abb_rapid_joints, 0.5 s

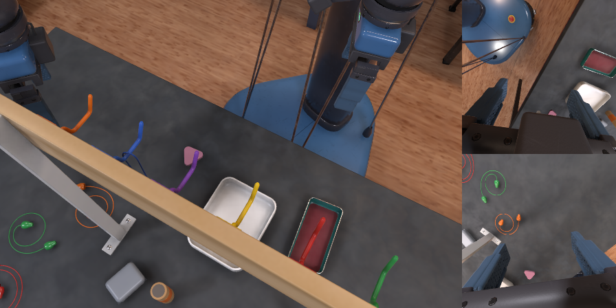R joints -12 29 76 1 -100 -146, 616 -96 181, 9 4 -99, -36 -93 -7, 94. L joints -8 -34 144 0 -103 132, 244 190 182, 12 -3 -99, 83 56 9, 94. Torso joints 787. Camera 612 348 665, -27 -34 -90, -75 66 -2
T_ROB_R: MoveAbsJ [-12.1,29.5,76.3,1.2,-99.9,-146.5], vmax, fine, tool0;
T_ROB_R: g_MoveTo 94.0;
T_ROB_L: MoveAbsJ [-8.3,-34.2,144.1,0.5,-102.8,132.1], vmax, fine, tool0;
T_ROB_L: g_MoveTo 94.0;
Set_torso [786.7];

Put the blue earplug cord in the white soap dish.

T_ROB_R: MoveAbsJ [-12.1,29.6,76.0,1.2,-99.8,-146.5], vmax, fine, tool0;
T_ROB_L: MoveAbsJ [-12.9,-31.6,144.0,-3.5,-105.0,131.1], vmax, fine, tool0;
T_ROB_L: g_MoveTo 89.0;
